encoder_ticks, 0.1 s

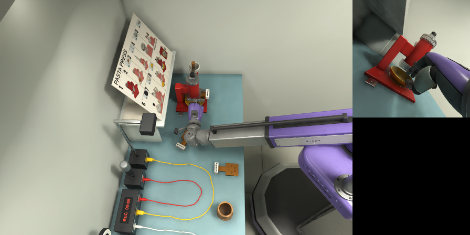R joints -50 66 219 -83 -82 114, 650 378 843, 57 -38 -73, 59 -43 68, 11, tips 14 34 121, 24 59 122, 6 62 123, -8 29 70, -17 31 61. Torso joints 695. Base. Camera -31 706 1992, 50 -16 -85, -48 -87 -12
1481,2802,219,1104,1120,3347,11,14,34,121,24,59,122,6,62,123,-8,29,70,-17,31,61,695,0,0,2048

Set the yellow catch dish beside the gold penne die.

1475,2805,216,1107,1115,3343,13,15,33,121,24,60,122,6,61,123,-8,30,73,-17,32,68,695,0,0,2048
